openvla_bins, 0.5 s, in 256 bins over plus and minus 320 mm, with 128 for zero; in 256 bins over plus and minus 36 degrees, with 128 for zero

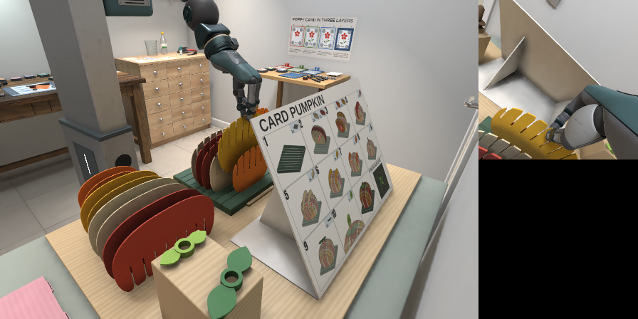R 15 -101 604, 4 91 42, 69 28 -66, 0, tips 16 41 124, 16 54 125, 6 44 67. Base. Camera 1246, 1 -88 -47

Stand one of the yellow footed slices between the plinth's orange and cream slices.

128 140 135 126 126 128 0 128 128 128 128 128 128 128 128 128 128 128 128
